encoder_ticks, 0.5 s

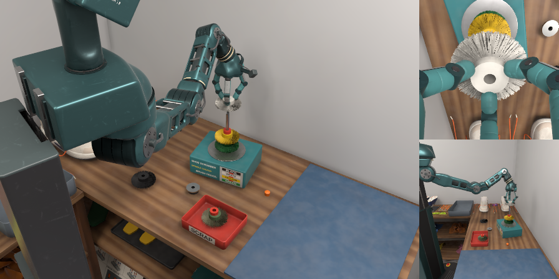R joints -36 63 57 -30 -92 -138, 604 315 1089, 0 0 -100, -97 25 0, 33, tips 0 -26 152, 23 13 152, -20 12 152. Torso joints 704. Base. Camera -193 -639 1839, 48 64 -60, 80 -60 0
1637,2767,2702,1711,1000,475,33,0,-26,152,23,13,152,-20,12,152,704,0,0,2048

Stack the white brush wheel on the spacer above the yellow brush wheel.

1637,2735,2689,1711,1039,498,18,0,-20,150,15,8,149,-13,8,149,704,0,0,2048
